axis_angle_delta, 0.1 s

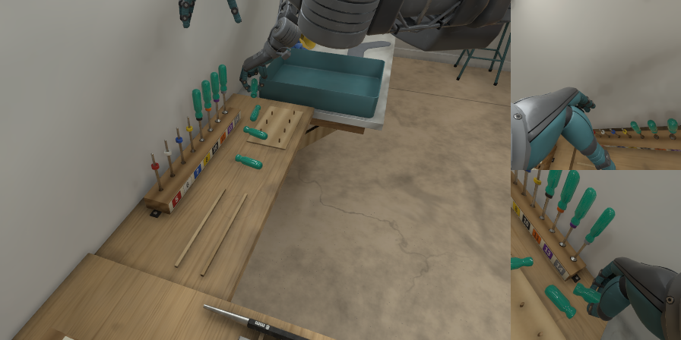R 377 -293 96, -1 -9 -100, 99 -16 0, 20, tips 15 30 124, 24 65 126, 6 65 125, -10 42 56. L 514 -7 422, 0 0 -100, -100 0 0, 96, tips 15 12 123, 21 -106 124, 4 -106 125, -13 -107 122. Base. Camera 532 822 667, -11 -75 -65, -99 14 0

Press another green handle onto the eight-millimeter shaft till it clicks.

right position: 1.7 5.4 3.4; rotation: -0.74 0.04 0.68 17.5; gripper: 0.5; thumb: 0.2 1.6 -0.5; index: -0.1 -1.0 -0.3; middle: -0.1 -0.8 -0.3; ring: 0.0 0.0 0.1
left position: 0.0 0.0 0.0
base: 0.0 0.0 0.0
